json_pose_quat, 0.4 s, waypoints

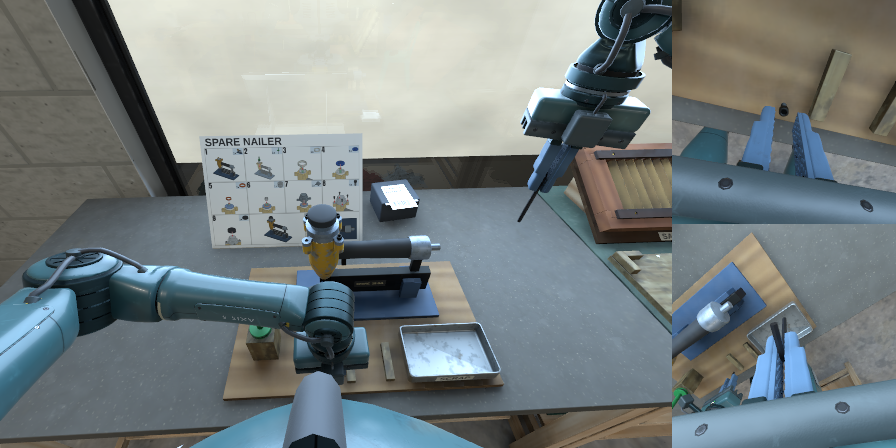R 452 -326 353, 0 1 -100, -39 -92 -1, 4. L 308 -7 54, 0 0 -100, 2 -100 0, 19. Base. Head -3 42. Camera 113 -4 592, 74 -4 -67, -5 -100 0
{"right": {"position": [0.452, -0.326, 0.353], "rotation": [0.003, -0.980, 0.199, 0.002], "gripper": 0.004}, "left": {"position": [0.308, -0.007, 0.054], "rotation": [0.002, 1.000, 0.011, 0.001], "gripper": 0.019}, "base": [0.000, 0.000, 0.000], "head": [-0.052, 0.739]}

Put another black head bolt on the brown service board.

{"right": {"position": [0.451, -0.326, 0.353], "gripper": 0.000}, "left": {"position": [0.387, -0.026, 0.194], "rotation": [0.003, 0.977, 0.214, 0.002]}}
